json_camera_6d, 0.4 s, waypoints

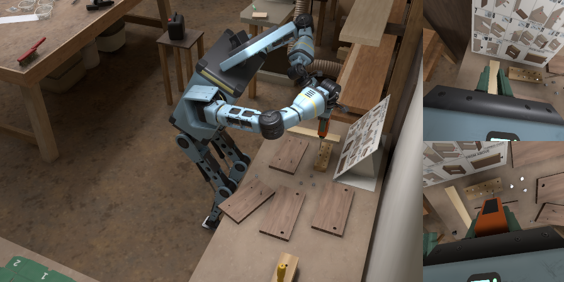R 516 -70 1920, 5 73 68, -42 63 -65, 42. L 563 -199 2119, 68 69 24, -42 63 -65, 18. Base. Camera 2312, -5 -73 -68
{"right": {"position": [0.516, -0.070, 1.920], "rotation": [0.904, 0.252, -0.344, -0.423, 0.634, -0.648], "gripper": 0.042}, "left": {"position": [0.563, -0.199, 2.119], "rotation": [0.602, -0.347, -0.719, -0.417, 0.632, -0.654], "gripper": 0.018}, "base": [0.000, 0.000, 0.000]}

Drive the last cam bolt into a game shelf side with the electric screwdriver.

{"right": {"position": [0.512, -0.074, 1.936], "rotation": [0.900, 0.207, -0.383, -0.427, 0.591, -0.684], "gripper": 0.032}, "left": {"position": [0.563, -0.199, 2.119], "rotation": [0.602, -0.348, -0.719, -0.417, 0.632, -0.654], "gripper": 0.018}, "base": [0.000, 0.000, 0.000]}
